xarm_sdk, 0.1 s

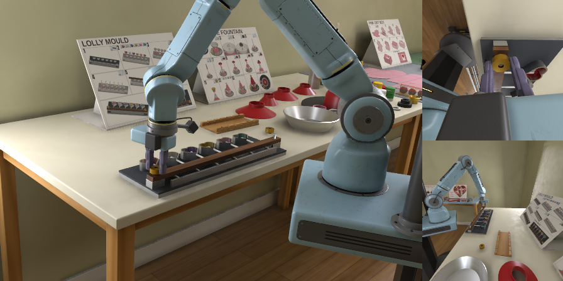R 499 151 844, 0 0 -100, 95 -30 0, 27. Base. Camera 145 1149 1303, 22 -91 -34, -96 -26 7
arm.set_servo_cartesian([498.5, 151.3, 844.2, -180.0, 0.2, 72.6])
arm.set_gripper_position(320)
base.move(0.0, 0.0, 0.0)

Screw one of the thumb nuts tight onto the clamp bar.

arm.set_servo_cartesian([503.0, 156.8, 844.2, -180.0, 0.2, 45.3])
arm.set_gripper_position(251)
base.move(0.0, 0.1, 0.0)
